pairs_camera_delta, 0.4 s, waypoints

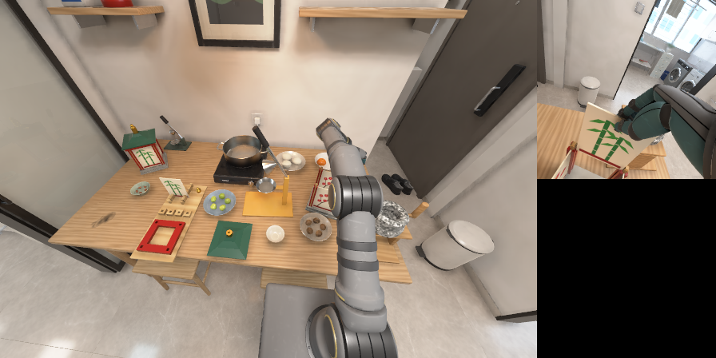R 349 -67 725, 28 42 86, 87 27 -41, 0, tips 13 35 104, 21 43 106, 5 44 105. Base. Head 6 46. Camera 788, 0 -70 -72

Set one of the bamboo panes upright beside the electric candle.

position x=+1 y=+59 z=+61 rotation rx=+0.5 ry=+0.0 rz=+0.0 thumb thumb_x=+10 thumb_y=+41 thumb_z=-31 index index_x=-9 index_y=-24 index_z=-15 middle middle_x=-3 middle_y=-23 middle_z=-18 | base forward=+0 left=+0 turn_left=+0.0
